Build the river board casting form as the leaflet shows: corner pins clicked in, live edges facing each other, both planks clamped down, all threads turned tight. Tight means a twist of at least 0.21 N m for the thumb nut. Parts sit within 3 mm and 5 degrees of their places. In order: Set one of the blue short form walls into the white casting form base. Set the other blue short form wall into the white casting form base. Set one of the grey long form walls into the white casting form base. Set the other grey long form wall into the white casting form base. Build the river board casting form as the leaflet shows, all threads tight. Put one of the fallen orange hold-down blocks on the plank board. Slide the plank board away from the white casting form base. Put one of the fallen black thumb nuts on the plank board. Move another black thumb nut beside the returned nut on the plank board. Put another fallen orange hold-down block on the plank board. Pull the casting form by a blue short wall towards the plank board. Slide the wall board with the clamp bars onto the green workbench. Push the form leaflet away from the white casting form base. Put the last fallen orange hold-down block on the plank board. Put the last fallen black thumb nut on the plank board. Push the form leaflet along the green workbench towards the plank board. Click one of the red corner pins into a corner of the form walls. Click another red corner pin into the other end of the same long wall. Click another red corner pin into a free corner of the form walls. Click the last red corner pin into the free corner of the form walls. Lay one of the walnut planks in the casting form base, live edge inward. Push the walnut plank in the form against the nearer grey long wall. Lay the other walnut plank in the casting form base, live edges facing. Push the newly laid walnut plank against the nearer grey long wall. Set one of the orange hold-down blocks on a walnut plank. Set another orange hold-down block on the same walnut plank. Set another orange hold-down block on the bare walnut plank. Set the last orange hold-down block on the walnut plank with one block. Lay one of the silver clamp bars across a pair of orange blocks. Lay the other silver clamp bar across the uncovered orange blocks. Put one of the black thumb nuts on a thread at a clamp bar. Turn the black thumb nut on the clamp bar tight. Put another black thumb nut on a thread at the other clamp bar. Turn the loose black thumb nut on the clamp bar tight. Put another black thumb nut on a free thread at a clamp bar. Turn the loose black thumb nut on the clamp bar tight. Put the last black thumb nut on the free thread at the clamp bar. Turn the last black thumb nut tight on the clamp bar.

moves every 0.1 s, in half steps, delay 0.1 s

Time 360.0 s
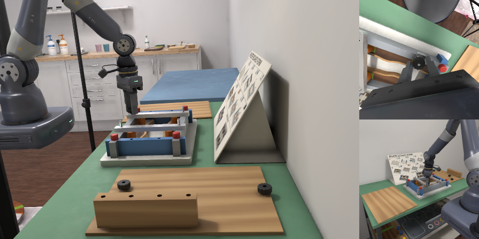C517 R455576528499600500447500585037e403450528

R498500504500390500500
R499500502500388500500
R499500502500392500500
R499500502500390500500
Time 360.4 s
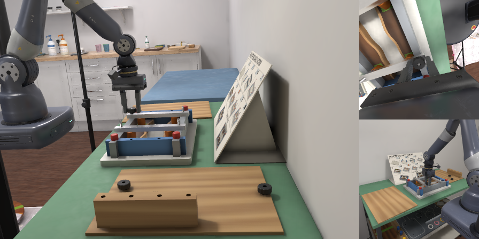C517 R455576528499600500400499506037e403450528

R497500501500390500500
R497500501500390500500
R499500502500390500500
R498500504500388500500
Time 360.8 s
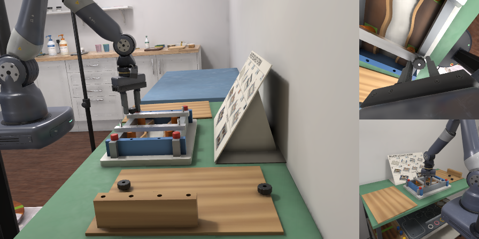C517 R455576528499600500421499438037e403450528

R498500504500390500500
R499500502500388500500
R499500502500390500500
R497500501500390500500
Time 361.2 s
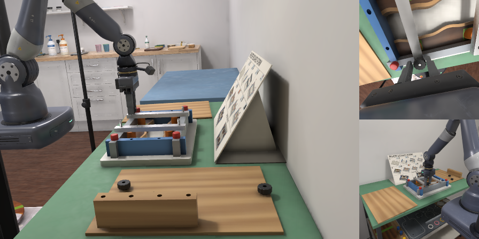C517 R456576528499600500504500400037e403450528

R497500501500390500500
R499500502500390500500
R498500504500390500500
R498500504500392500500
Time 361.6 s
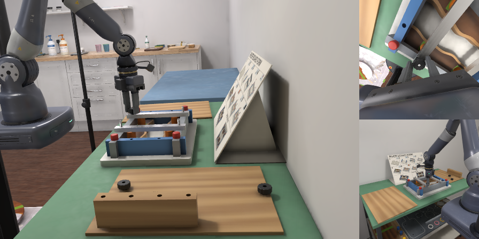C517 R456576528499600500577500436037e403450528

R498500504500390500500
R499500502500388500500
R497500501500390500500
R497500501501390498500
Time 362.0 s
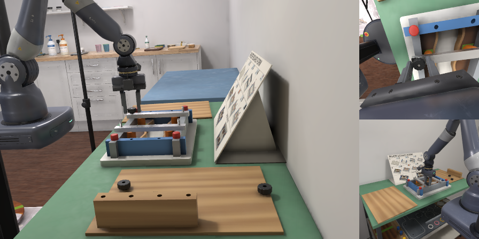C517 R455576528499600500599501514037e403450528

R498500504501390498500
R498500504500388500500
R499500502498392499500
R499500502500398500500
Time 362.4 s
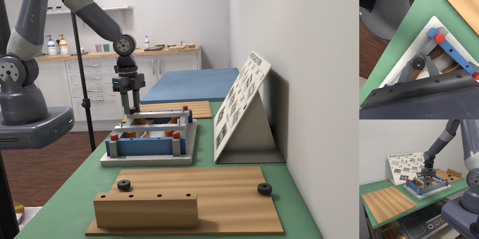C517 R455576528499600500556500583037e403450528

R499498502500436500500
R499500502500478500500
hold
hold
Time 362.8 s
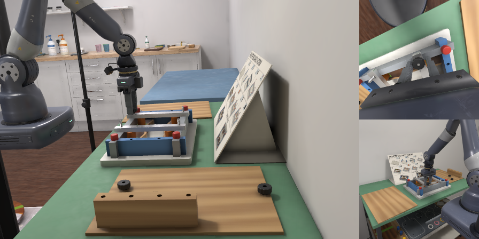C517 R456576528499600500520500598037e403450528

R496500503500546500485
R496500503500592500500
R499500502498612499500
R500500504498610499500
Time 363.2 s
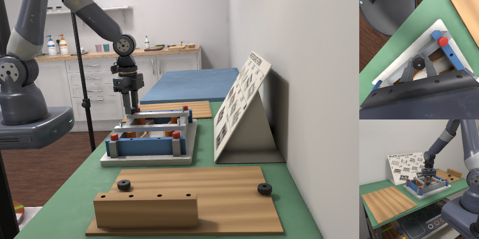C517 R455576528499600500560500580029e403450528

R501500503500610500500
R501500503500610500500
R499500502498610499504
R498500504500610500500
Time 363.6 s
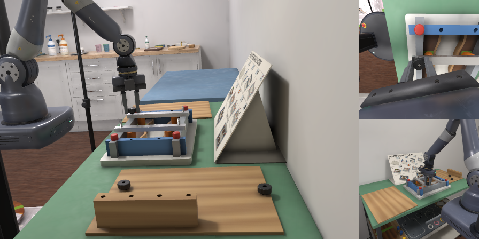C517 R455576528500600500600500508029e403450528

R498500504500608500500
R498500504500608500500
R498500504500610500500
R498500504500612500500
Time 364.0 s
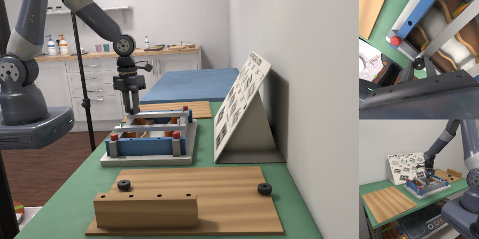C517 R455576528500600500574500432029e403450528

R498500504500612500500
R498500504500612500500
R498500504500610500500
R498500504500610500500
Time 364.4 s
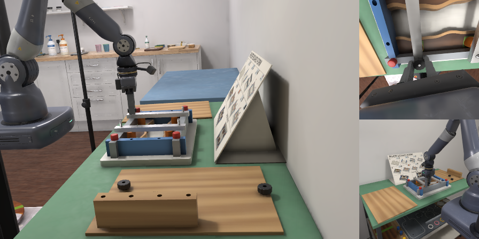C517 R456576528500600500498500400029e403450528

R498500504500610500500
R497500505500610500500
R497500505500610500500
R497500505500612500500
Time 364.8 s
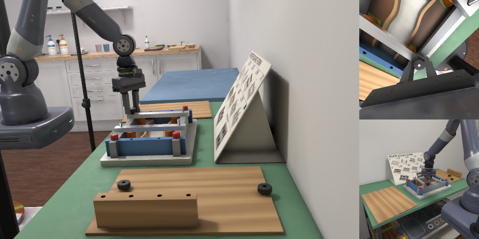C517 R455576527500600500425500434029e403450528

R497500505500610500500
R497500505500612500500
R499500506500610500500
R499500506500610500500
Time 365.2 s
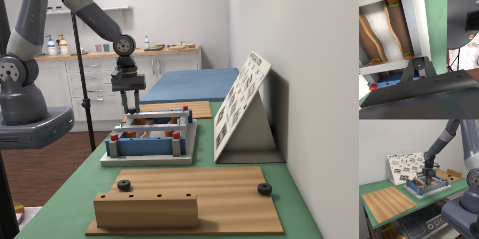C517 R455576527500600499401500511029e403450528

R499500506500610500500
R499500506500612500500
R500500504500610500500
R500500504501602498500
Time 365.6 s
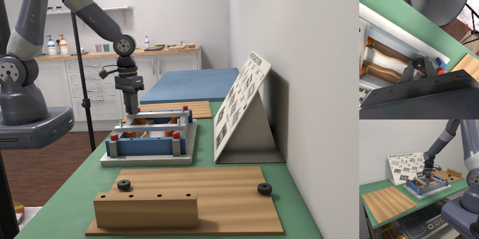C517 R455576527499600499442500581029e403450528

R500500504501564498500
hold
hold
hold
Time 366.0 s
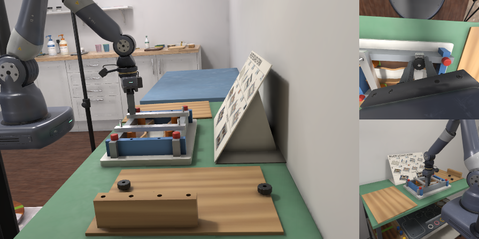C517 R455576527499600500477500597029e403450528

R500500504500454500510
R500500504500406500507
R500500504500388500500
R499500502500388500500
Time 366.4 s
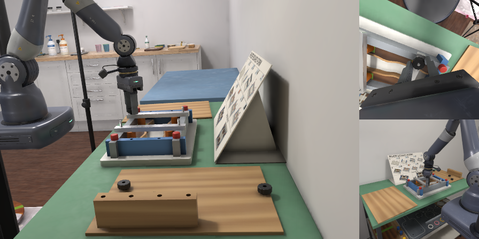C517 R455576528499600500438500578036e404450528

R497500501500388500500
R497500501500388500500
R499500502500390500500
R499500502500390500500
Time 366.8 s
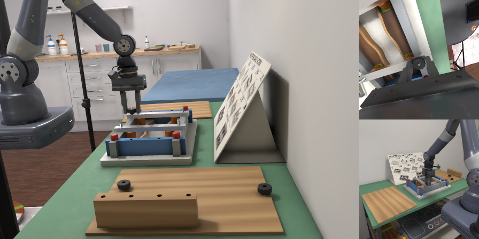C517 R455576528499600499400499505036e403450528

R498500504502390501500
R496500503500390500500
R499500502500392500500
R499498502500388500500
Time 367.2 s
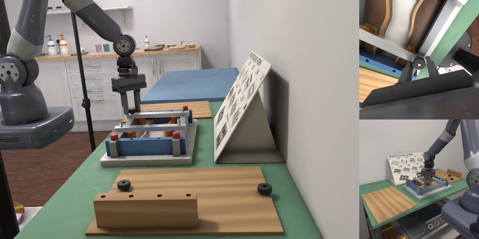C517 R455576528500600499429499430036e403450528

R499500502500390500500
R496500503500388500500
R496500503500390500500
R499500502500390500500
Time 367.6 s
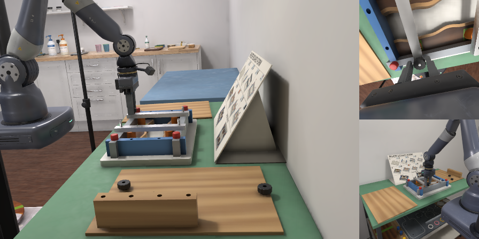C517 R455576528500600500494500400036e403450528

R499500502500390500500
R499500502500390500500
R498500504500388500500
R498500504500390500500
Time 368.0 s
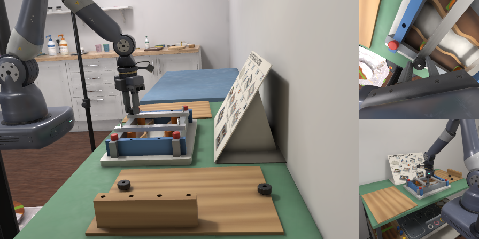C517 R455576528499600500577500437036e403450528

R499500502500390500500
R499500502500388500500
R497500501501390498500
R496500503501392498500
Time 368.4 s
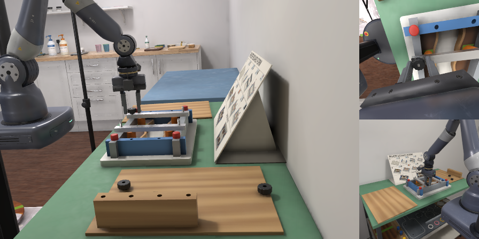C517 R456576528499600500599501514036e404450528

R498500504498388499500
R499500502498388499500
R499500502500390500500
R497500501500396500500
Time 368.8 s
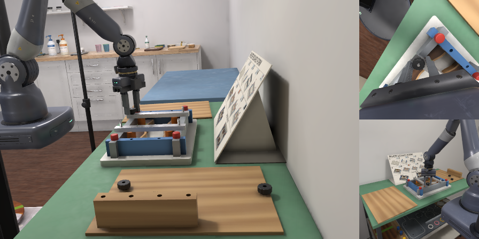C517 R455576528500600500564500577036e403450528

R498500504500434500500
hold
R499500502
hold
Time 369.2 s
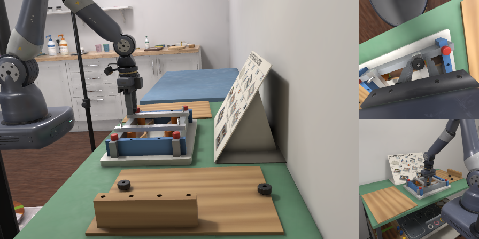C517 R455576528499600500520500598036e403450528

hold
hold
R496500503500546500486
R496500503500592500500
R499500502500608500500
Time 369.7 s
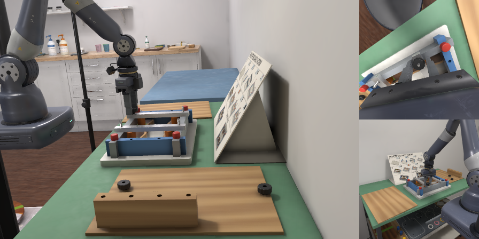C517 R455576528499600500543500590032e403450528

R500500504500610500500
R500500504498612499500
R500500504498610499500
R498500504500610500504
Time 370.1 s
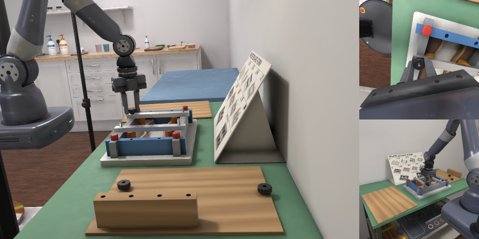C517 R455576528500600500595500530029e403450528

R498500504500610500500
R498500504500612500500
R498500504500614500500
R498500504500610500500
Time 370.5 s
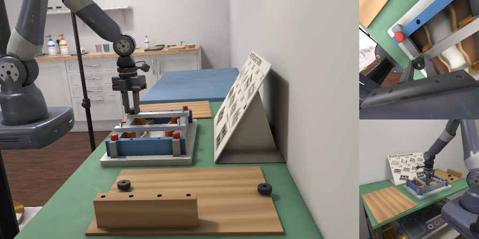C517 R455576528500600500586500449029e403450528

R498500504500612500500
R498500504500610500500
R498500504500610500500
R498500504500610500500
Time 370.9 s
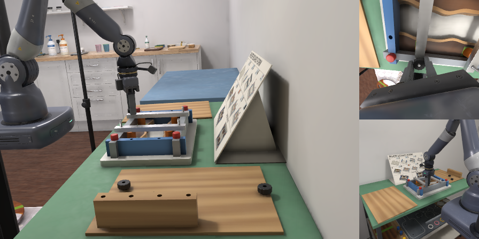C517 R455576528499600500520500402029e404450528

R498500504498610499500
R498500504498608499500
R497500505500612500500
R497500505500614500500
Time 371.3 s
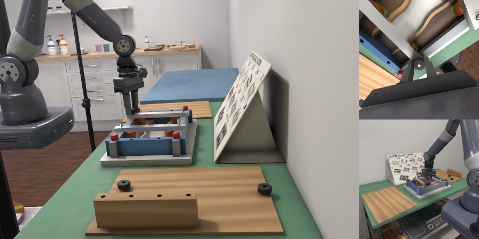C517 R455576527500600500441499419029e404450528

R497500505500612500500
R497500505500608500500
R497500505500612500500
R499500506500614500500
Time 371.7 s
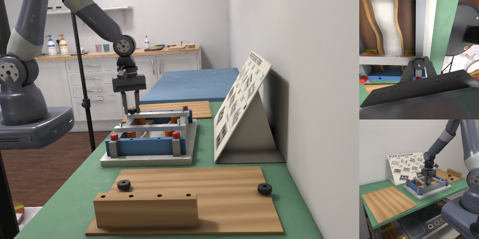C517 R455576527499600500401499490029e404450528

R499500506500610500500
R499500506500610500500
R499500506500610500500
R500500504500610500500
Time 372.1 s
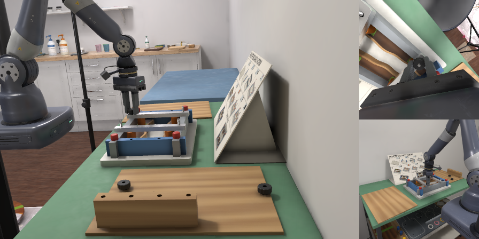C517 R455576527499600500426500567029e404450528

R500500504500604500500
R500500504500564500500
hold
R500500504501504498500
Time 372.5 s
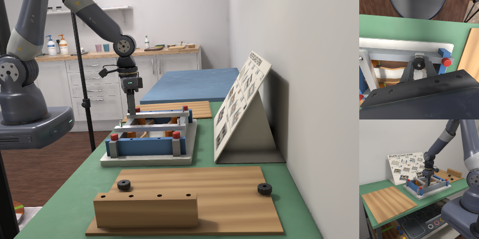C517 R455576527499600500477500597029e404450528

hold
hold
R500500504500452500510
R500500504500406500507
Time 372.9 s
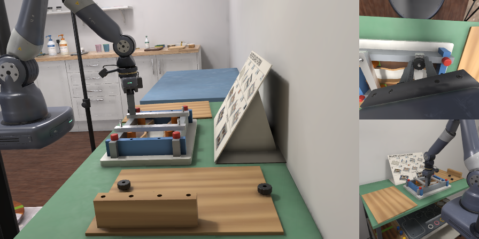C517 R455576528499600500473500596030e404450528

R498500504500390500500
R499500502500390500500
R499500502500390500500
R497500501500390500500
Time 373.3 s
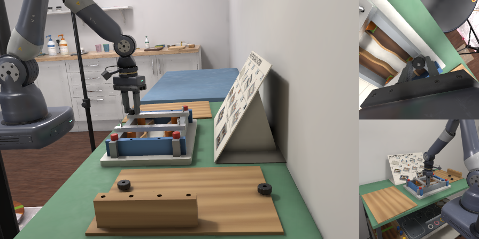C517 R456577528499600499411499546036e404450528

R497500501500388500500
R499500502500388500500
R499500502500388500500
R498500504500390500500
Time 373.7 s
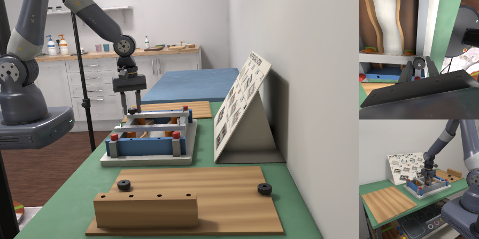C517 R455577528499600499406499465036e404450528

R498500504500388500500
R499500502500388500500
R497500501500390500500
R497500501500390500500
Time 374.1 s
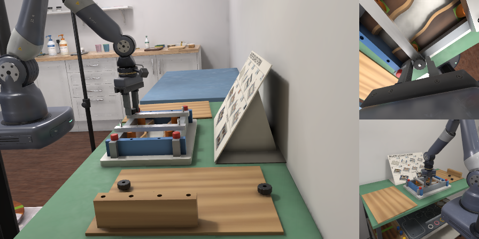C517 R456577528500600500463500407036e404450528

R498500504500390500500
R498500504500390500500
R499500502500388500500
R499500502500390500500
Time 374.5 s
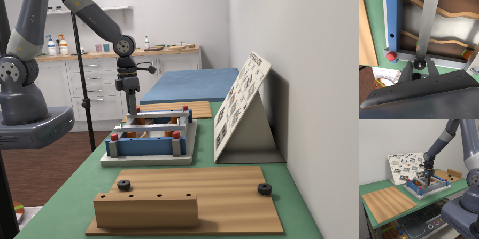C517 R455577528500600500544500410036e404450528

R499500502500390500500
R498500504498390499500
R498500504498390499500
R497498501500390500500
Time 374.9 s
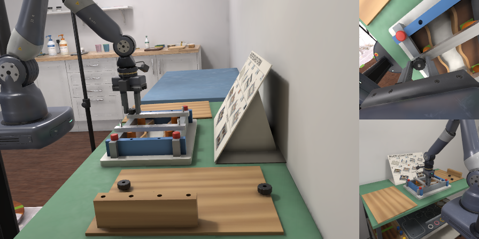C517 R455577528500600500596500473036e404450528

R497500501500390500500
R499500502500392500500
R498500504500390500500
R499500502500388500500
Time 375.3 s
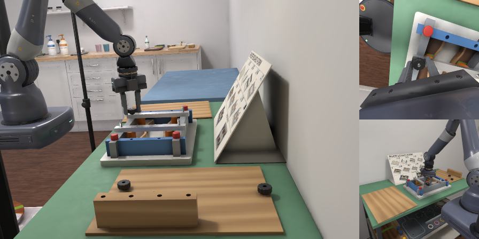C517 R455576528499600500585500553036e404450528

R499500502500390500500
R499500502500396500500
R496500503500434500500
hold
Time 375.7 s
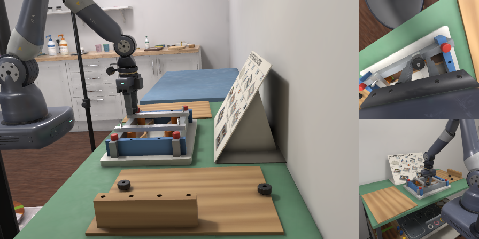C517 R456576528499600500524500597036e404450528

hold
hold
R499500502500544500483
R499500502500586500500
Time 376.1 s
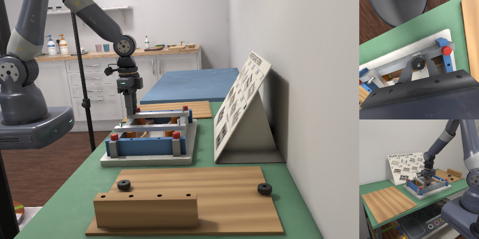C517 R455576528499600500524500597036e404450528

R499500502498600499500
R498500504498602499500
R498500504500604500500
R498500504500602500500
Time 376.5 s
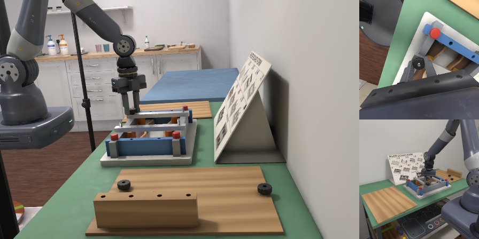C517 R455577527499600500584500554028e404450528

R500500504500606500500
R499500506500602500500
R500500504500602500500
R500500504500604500500
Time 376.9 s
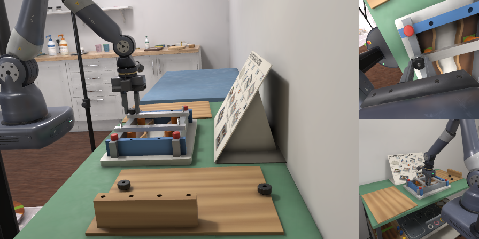C517 R455577527500600500598500479028e404450528

R500500504500604500500
R500500504500604500500
R500500504500604500500
R500500504500604500500
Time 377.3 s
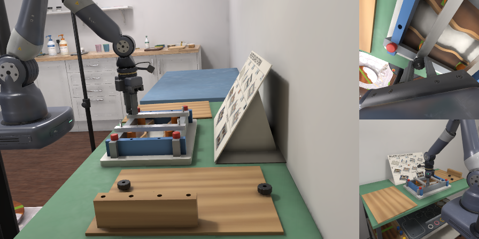C517 R455577527500600500555500416028e404450528

R500500504500604500500
R500500504500604500500
R500500504500602500500
R500500504500604500500
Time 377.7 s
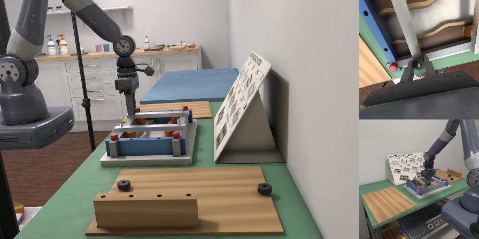C517 R455577528500600499480499402028e404450528

R500500504500602500500
R500500504501604498500
R500500504501602498500
R500500504501600498500
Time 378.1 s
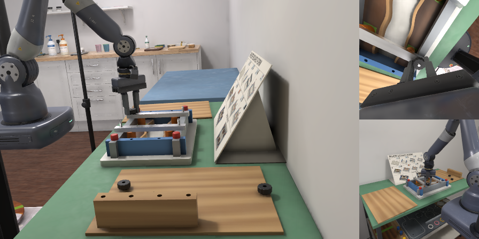C517 R455577528499600499417499444028e404450528

R500500504501590498500
R498500504501576498500
R498500504500566500500
R498500504500566500500
